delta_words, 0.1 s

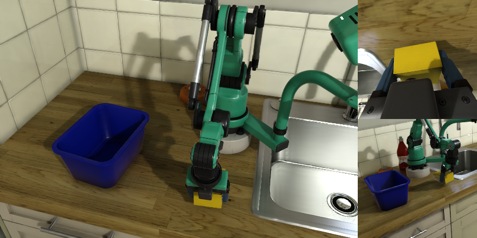R 64 536 474, 11 93 35, -98 4 21, 60. Camera 587, 0 58 81, 100 0 0

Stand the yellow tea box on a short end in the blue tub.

R left 22 up 35 near 2 tipnear 8 tipright 3 close 1
